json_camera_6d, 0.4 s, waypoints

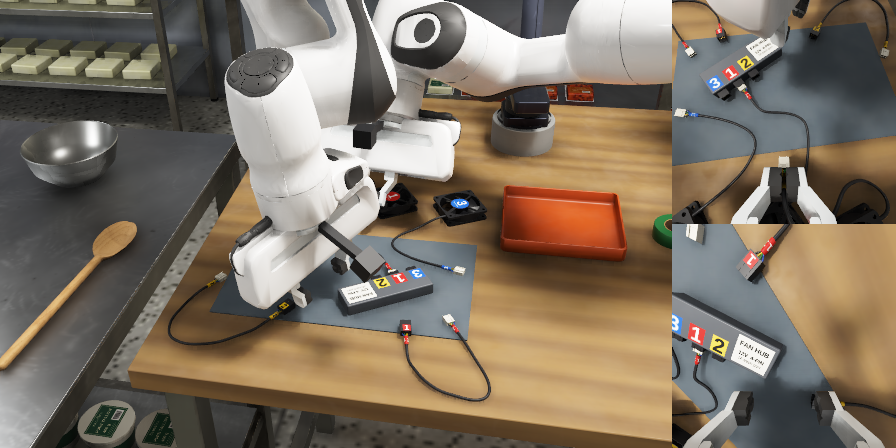R -18 66 919, 21 78 59, -68 55 -48, 52. L 51 -39 1051, -17 98 -3, -94 -16 29, 4. Camera 614, -4 -83 -56
{"right": {"position": [-0.018, 0.066, 0.919], "rotation": [0.699, 0.308, -0.645, -0.685, 0.548, -0.481], "gripper": 0.052}, "left": {"position": [0.051, -0.039, 1.051], "rotation": [-0.285, -0.077, -0.955, -0.943, -0.157, 0.294], "gripper": 0.004}}

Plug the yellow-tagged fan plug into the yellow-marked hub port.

{"right": {"position": [0.001, 0.063, 0.920], "rotation": [0.915, -0.009, -0.403, -0.302, 0.646, -0.701], "gripper": 0.052}, "left": {"position": [0.051, -0.039, 1.051], "rotation": [-0.286, -0.077, -0.955, -0.943, -0.157, 0.295], "gripper": 0.000}}
